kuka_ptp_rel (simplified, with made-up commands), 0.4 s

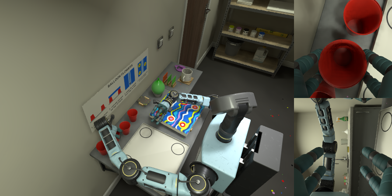R joints 17 49 -24 112 -46 55 -74, 432 -72 205, 6 100 0, 0 0 -100, 62, tips 19 -39 131, 19 39 131, -19 39 131, -19 -39 131. L joints 83 20 -80 51 -84 78 -135, 631 99 95, 7 -36 -93, -96 -28 3, 60, tips 19 38 131, 19 -38 131, -19 -35 131, -19 34 131. Torso joints 639. Base. Camera 104 553 1095, 37 -60 -71, -85 -52 -1

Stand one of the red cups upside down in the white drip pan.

R: PTP_REL {A1 0.33, A2 -0.24, A3 -0.22, A4 -0.42, A5 0.05, A6 0.46, A7 -0.09}
R: GRIP(61.5)
L: PTP_REL {A1 0.55, A2 -1.84, A3 8.28, A4 -11.51, A5 12.77, A6 9.99, A7 7.70}
L: GRIP(45.0)
